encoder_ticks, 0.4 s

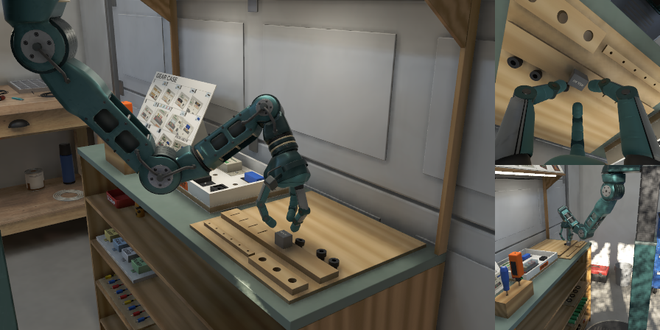R joints 27 32 93 -35 -101 -133, 476 -271 919, 0 0 -100, -3 100 0, 41, tips 0 -29 152, 25 14 152, -25 14 152. Torso joints 667. Base. Camera -148 -1057 1389, 52 79 -32, 83 -56 -1
2355,2407,3111,1648,897,534,41,0,-29,152,25,14,152,-25,14,152,667,0,0,2048

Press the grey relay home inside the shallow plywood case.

2378,2409,3105,1653,911,530,41,0,-29,152,25,15,152,-25,14,152,667,0,0,2048
